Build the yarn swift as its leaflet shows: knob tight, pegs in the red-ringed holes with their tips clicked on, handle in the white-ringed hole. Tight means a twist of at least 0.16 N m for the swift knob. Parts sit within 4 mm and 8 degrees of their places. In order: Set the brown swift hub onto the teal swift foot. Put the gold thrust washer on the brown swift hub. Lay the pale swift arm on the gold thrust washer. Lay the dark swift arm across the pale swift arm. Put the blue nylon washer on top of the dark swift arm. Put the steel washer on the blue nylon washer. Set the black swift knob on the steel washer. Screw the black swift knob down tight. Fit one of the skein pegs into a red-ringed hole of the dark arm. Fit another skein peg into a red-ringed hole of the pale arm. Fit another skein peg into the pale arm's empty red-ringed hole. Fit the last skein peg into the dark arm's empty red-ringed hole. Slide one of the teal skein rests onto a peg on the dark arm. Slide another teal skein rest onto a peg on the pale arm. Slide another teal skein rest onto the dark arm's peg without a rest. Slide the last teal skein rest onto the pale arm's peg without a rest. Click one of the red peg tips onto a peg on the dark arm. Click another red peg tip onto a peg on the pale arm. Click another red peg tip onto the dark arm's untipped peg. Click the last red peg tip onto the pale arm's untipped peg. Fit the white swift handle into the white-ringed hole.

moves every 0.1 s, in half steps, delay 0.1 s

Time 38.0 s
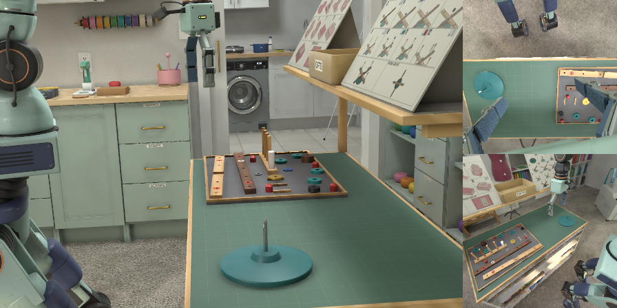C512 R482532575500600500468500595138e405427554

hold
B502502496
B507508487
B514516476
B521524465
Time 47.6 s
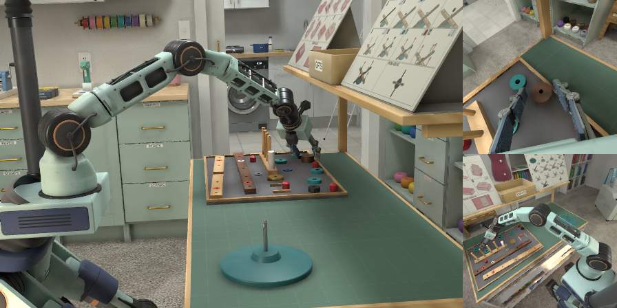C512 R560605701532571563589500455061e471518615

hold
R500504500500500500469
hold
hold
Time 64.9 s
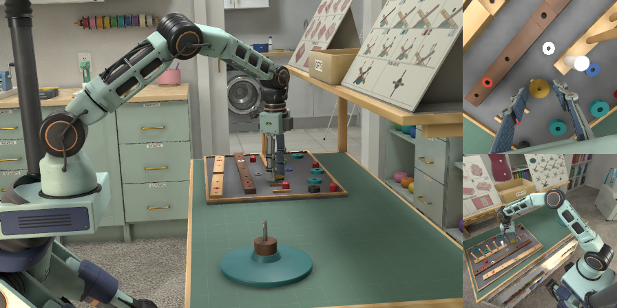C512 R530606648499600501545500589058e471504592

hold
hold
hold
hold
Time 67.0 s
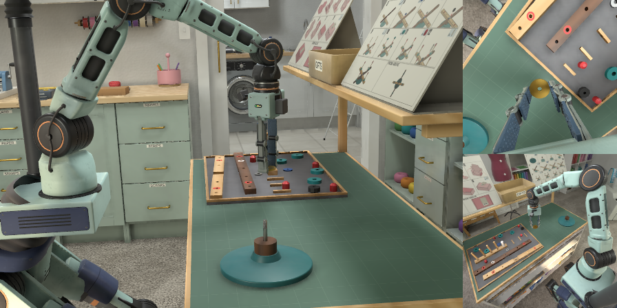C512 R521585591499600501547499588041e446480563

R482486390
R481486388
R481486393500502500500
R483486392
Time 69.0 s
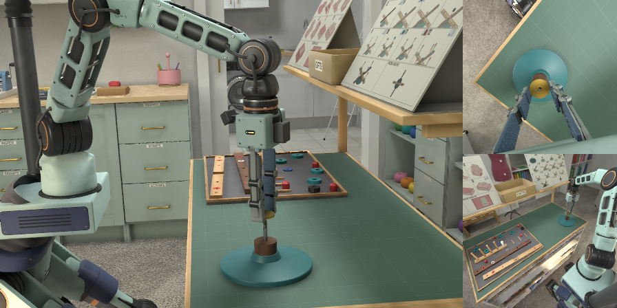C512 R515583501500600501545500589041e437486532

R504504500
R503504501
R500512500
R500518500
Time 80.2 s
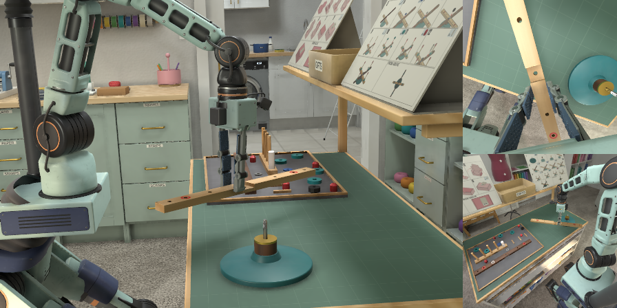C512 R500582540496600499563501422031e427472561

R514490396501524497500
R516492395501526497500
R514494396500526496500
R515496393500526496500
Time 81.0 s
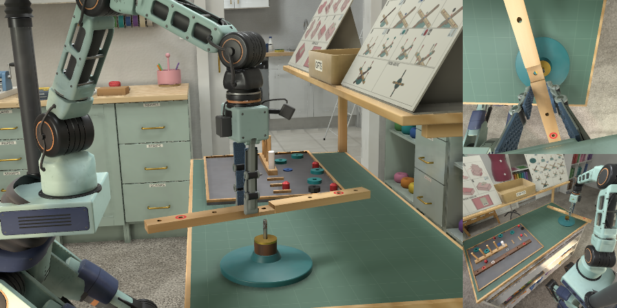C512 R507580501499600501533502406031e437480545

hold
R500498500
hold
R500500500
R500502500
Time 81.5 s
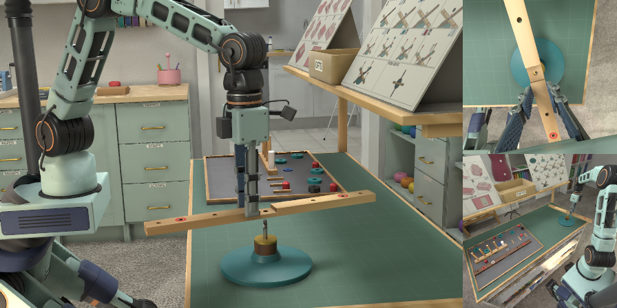C512 R507580499500600501531501405031e438481544

R498508501
R498514501
R500516500e498504492
R500512500
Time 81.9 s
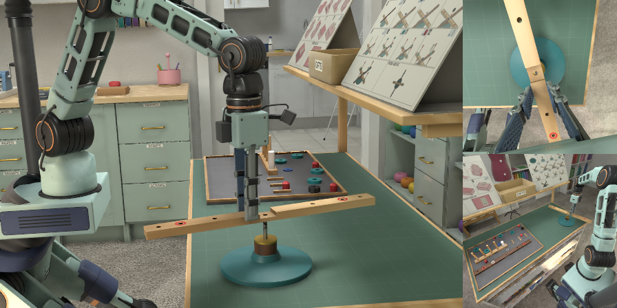C512 R507582499500600501531501405031e439481544

hold
hold
hold
hold
hold
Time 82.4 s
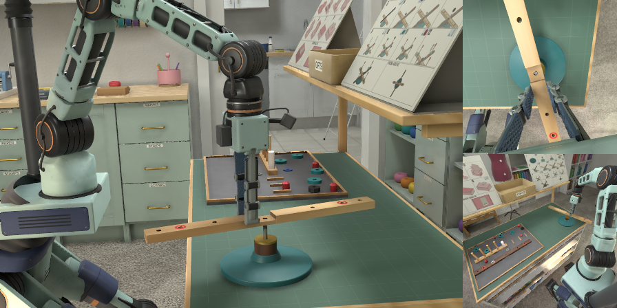C512 R507584499500600501531501405031e439482543

R500506500
R500516500
R500520500
R500516500
R500508500
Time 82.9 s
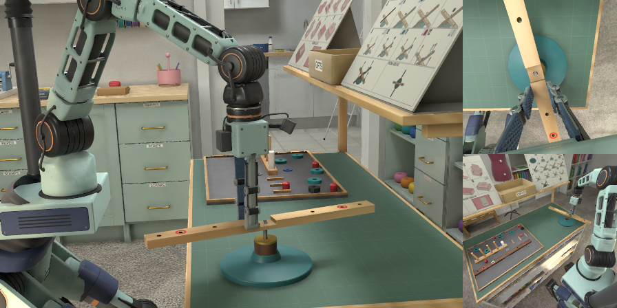C512 R507587499500600501531501405031e439483542

hold
hold
R501502502
R502500504
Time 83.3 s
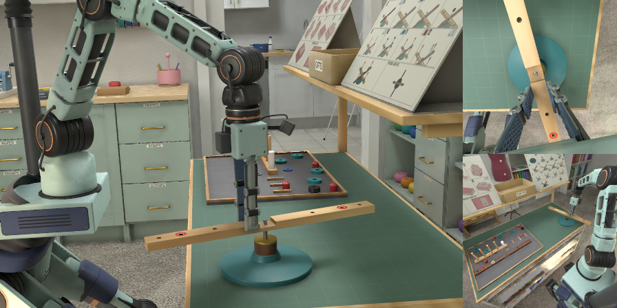C512 R507587499500600501531501405031e439482542

R503500505
R504500507
hold
R503502505
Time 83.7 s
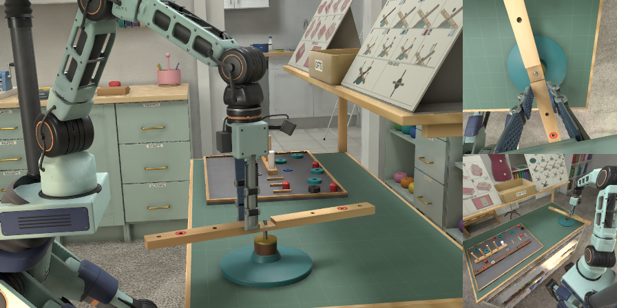C512 R507587499500600500531500405031e439482542

R502504504
R501504502
hold
hold
R500504500
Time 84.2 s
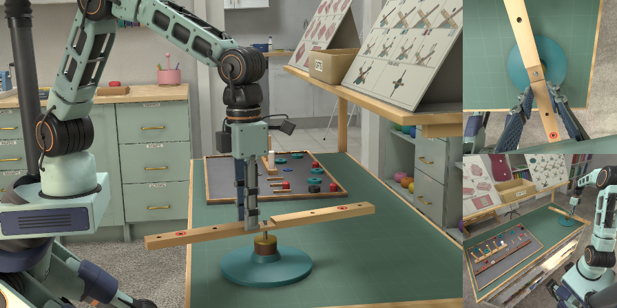C512 R507587499500600501531501405031e439482542

R498502496
R497502495
hold
R501502497
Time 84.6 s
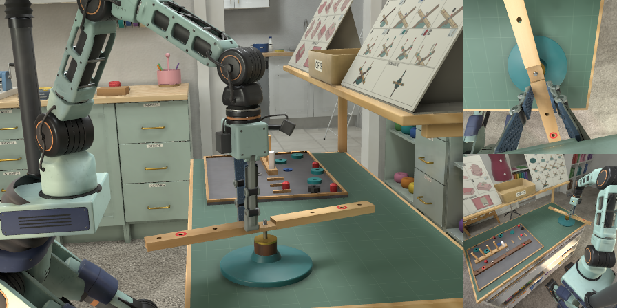C512 R507587498500600501532501405031e439483542

R505498504
R507498505
R506498508
R503498505
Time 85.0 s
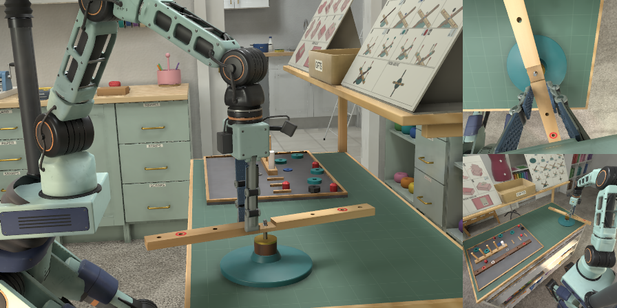C512 R507587498499600500531501405031e440483542

R500498504
R495498503
R494498501
R496498500
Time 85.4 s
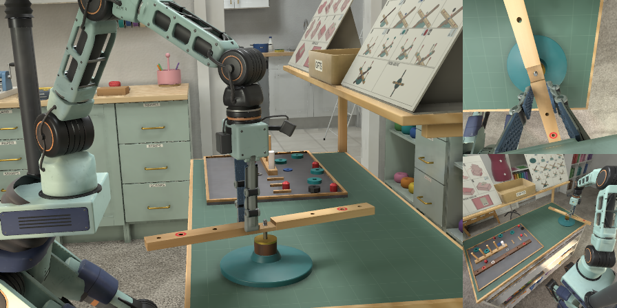C512 R507587498500600500531500405031e439482542

R503498501
R506498499
R510500497
R506500499
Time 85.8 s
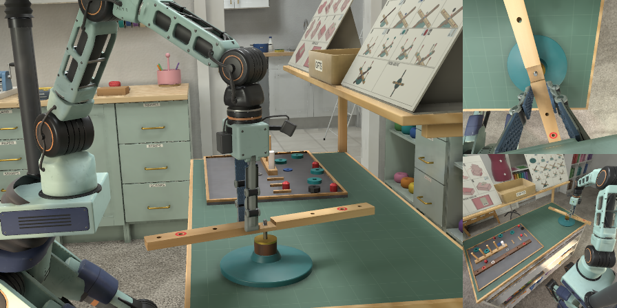C512 R507587498499600501531501405031e440483542

R504502500
R502504504
R499504503
hold
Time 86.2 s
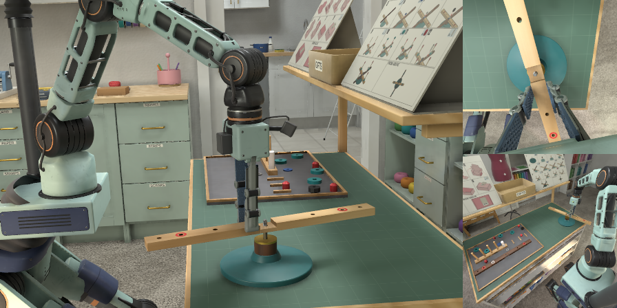C512 R507588498499600501531501405031e440483542

hold
R501518502
R501532502
R501526502
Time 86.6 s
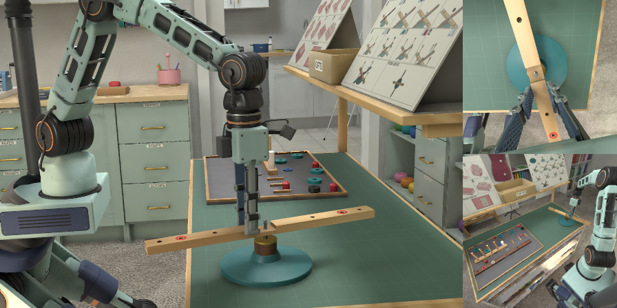C512 R507590498500600501531501405031e440483542

hold
hold
R501504502500500500515
R500500500
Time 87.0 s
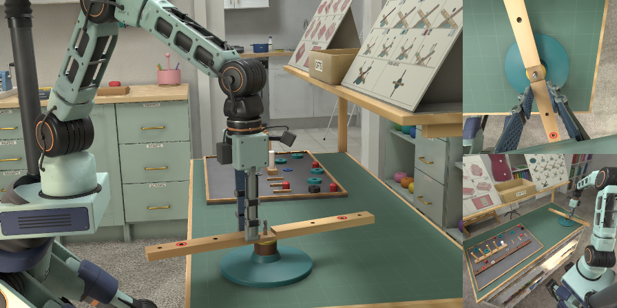C512 R507592499500600501531501405034e441484541

R498482501
R493460508500498500500
R485446532498494501500
R475444556497488504500
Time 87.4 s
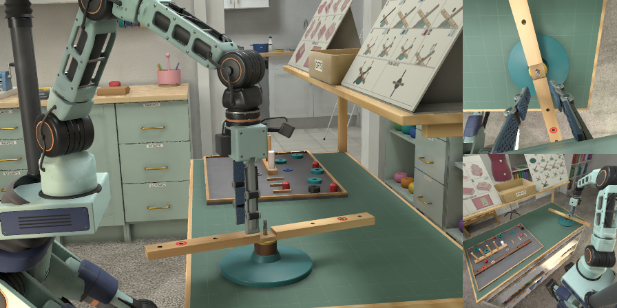C512 R505585502500600500533500406047e438481545

R468456579498484505500
R466474592499482507500
R466488600499482507500e460472545
R470494603497480508500e461476542
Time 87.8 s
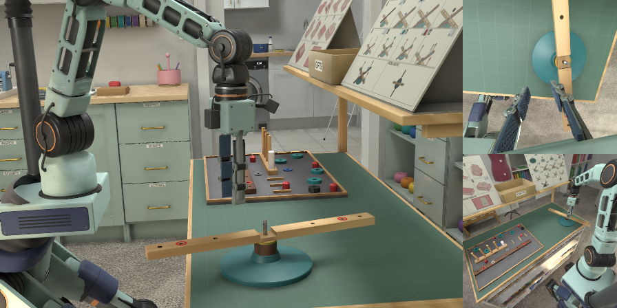C512 R498579521496600498545500411047e428473556

R474500603498480505500
R481506608498478505500
R487506606498478505500
R492508607500478504500
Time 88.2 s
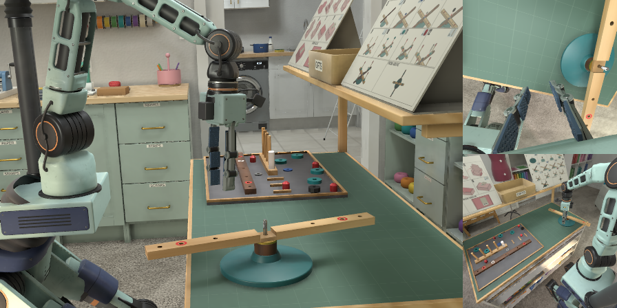C512 R493579540493600495557499418047e423470563

R499508608500478504500
R504508606499480503500
R510508607501480502500
R513510608501478502500
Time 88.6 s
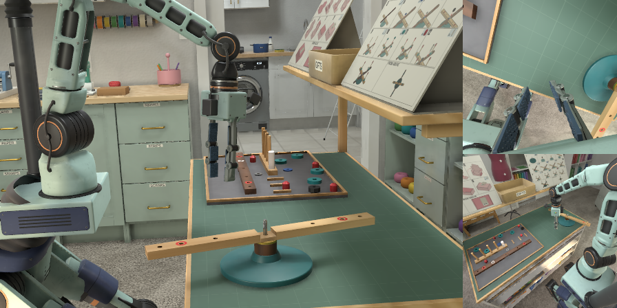C512 R493581563492599492570500428047e421469569

R515510605501478502500
R517510604501478502500
R517510604502478499500
R519510607502478499500e539514511
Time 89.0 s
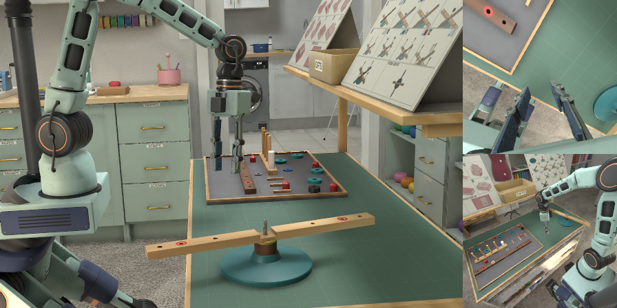C512 R496583586492599490581500441047e426470572

R521510606500480500500e547518512
R521512606500480500500
R516510606500478500500
R515510605500478500500
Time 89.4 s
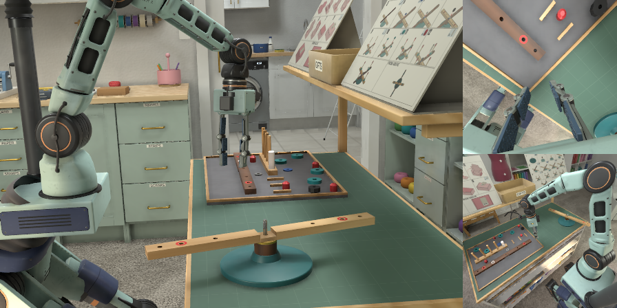C512 R500585612494599488590500456047e438475578

R514512607502478499500
R513512605500478500500
R510512607500478500500e551536543
R510516607500478500500
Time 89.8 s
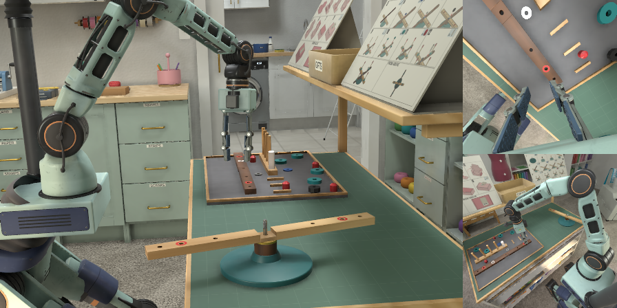C512 R502588636495599486596501472047e449483587

R509518601500478500500
R508520604500478500500
R509524605498478501500
R509528601497478499500
